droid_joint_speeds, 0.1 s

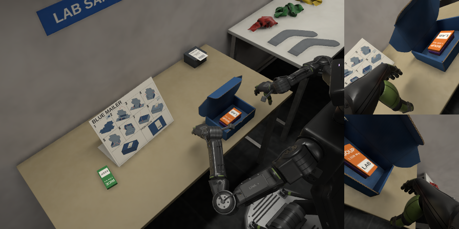R joints 74 40 -82 126 40 -106 79, 440 -163 978, -2 -24 -97, 99 -12 1, 81, tips 15 -1 124, 21 95 126, 4 95 126, -12 96 122, -28 96 106. L joints 34 59 -31 117 56 -69 21, 480 265 968, 5 -1 -100, -94 34 -5, 82, tips 15 2 125, 21 -95 126, 4 -95 125, -12 -95 122, -28 -96 106. Torso joints 456. Base. Camera -119 913 2186, 52 -40 -76, -67 -74 -7

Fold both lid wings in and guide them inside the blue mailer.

[-0.07, 0.31, 0.29, -0.07, 0.13, 0.55, -0.09, 0.38, 0.000, 0.020, 0.000, 0.000, -0.010, 0.000, 0.000, -0.010, 0.000, 0.000, -0.010, 0.000, 0.000, -0.020, 0.000, 0.06, -0.07, 0.16, -0.27, 0.45, 0.12, -0.04, 0.38, 0.000, -0.020, 0.000, 0.000, 0.010, 0.000, 0.000, 0.010, 0.000, 0.000, 0.020, 0.000, 0.000, 0.020, 0.000, 0.000, 0.000, 0.000, 0.00]
